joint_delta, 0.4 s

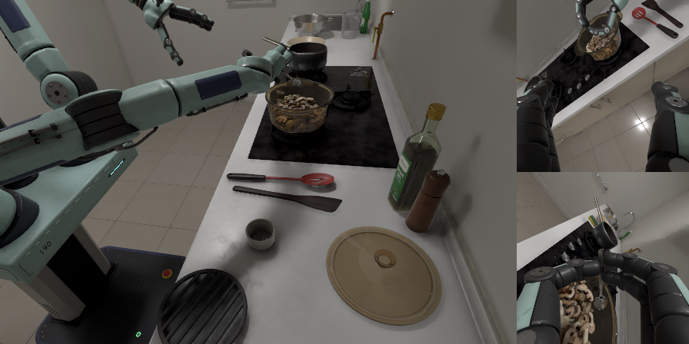R joints -21 82 45 45 2 34 -48, 667 469 239, 7 96 -26, 63 15 76, 0, tips 0 -13 159, 15 9 160, -15 9 160. L joints 11 -34 -27 131 -3 37 -7, 369 503 309, 74 0 -67, -37 -83 -41, 152, tips 0 92 177, 15 -91 178, -15 -91 178. Torso joints 524. Camera 807 -479 581, -18 74 -64, 98 19 -6

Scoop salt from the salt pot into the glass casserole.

Rt500504497i500498499m500499499
